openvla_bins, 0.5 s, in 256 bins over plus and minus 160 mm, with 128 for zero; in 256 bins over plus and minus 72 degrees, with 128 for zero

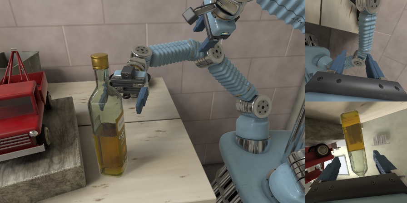R -83 10 523, -19 68 -71, 98 8 -18, 90. L 138 -179 581, -16 22 96, -18 -97 19, 53. Camera 1132, -1 -88 -47

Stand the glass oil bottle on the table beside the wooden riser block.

done
